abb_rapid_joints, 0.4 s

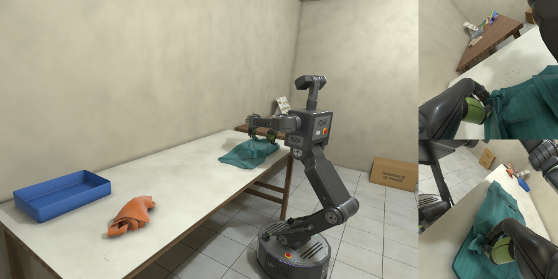R joints 73 58 -82 98 116 -69 -72, 418 -203 858, 1 3 -100, -23 97 2, 2, tips 16 42 122, 20 60 126, 4 57 125, -13 53 122, -28 53 109. L joints 82 -9 -92 39 97 -42 -17, 604 -169 864, 5 -7 -100, -50 86 -9, 0, tips 16 -47 121, 21 -61 125, 5 -61 125, -12 -57 122, -28 -58 109. Torso joints 375. Base. Camera -804 1565 1438, 73 -63 -27, -64 -76 5
T_ROB_R: MoveAbsJ [73.3,58.1,-82.5,98.4,116.1,-68.6,-71.7], vmax, fine, tool0;
T_ROB_R: g_MoveTo 1.6;
T_ROB_R: Set_thumb [16.2,42.0,122.3];
T_ROB_R: Set_index [19.6,60.1,126.0];
T_ROB_R: Set_middle [4.2,57.2,125.3];
T_ROB_R: Set_ring [-12.8,52.9,122.5];
T_ROB_R: Set_little [-27.7,53.4,109.2];
T_ROB_L: MoveAbsJ [81.7,-9.0,-92.3,39.3,96.6,-41.8,-17.0], vmax, fine, tool0;
T_ROB_L: g_MoveTo 0.0;
T_ROB_L: Set_thumb [16.4,-46.5,120.6];
T_ROB_L: Set_index [20.5,-61.3,124.7];
T_ROB_L: Set_middle [4.7,-60.8,124.8];
T_ROB_L: Set_ring [-12.4,-56.6,121.7];
T_ROB_L: Set_little [-28.0,-57.9,109.4];
Set_torso [374.9];
Set_base [0.0,0.0,0.0];

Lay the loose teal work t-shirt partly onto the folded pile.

T_ROB_R: MoveAbsJ [72.8,58.2,-82.6,97.6,116.2,-68.9,-72.8], vmax, fine, tool0;
T_ROB_R: g_MoveTo 3.5;
T_ROB_R: Set_thumb [15.4,33.0,124.5];
T_ROB_R: Set_index [21.1,61.2,125.1];
T_ROB_R: Set_middle [4.1,61.3,125.3];
T_ROB_R: Set_ring [-12.8,60.0,121.3];
T_ROB_R: Set_little [-27.7,62.7,109.2];
T_ROB_L: MoveAbsJ [81.6,-10.3,-91.8,36.9,97.2,-42.8,-18.3], vmax, fine, tool0;
T_ROB_L: Set_thumb [15.4,-42.3,121.7];
T_ROB_L: Set_index [20.7,-57.1,123.8];
T_ROB_L: Set_middle [4.5,-59.7,124.2];
T_ROB_L: Set_ring [-12.5,-60.6,121.7];
T_ROB_L: Set_little [-28.0,-62.9,109.4];
Set_base [-0.1,-0.1,0.0];
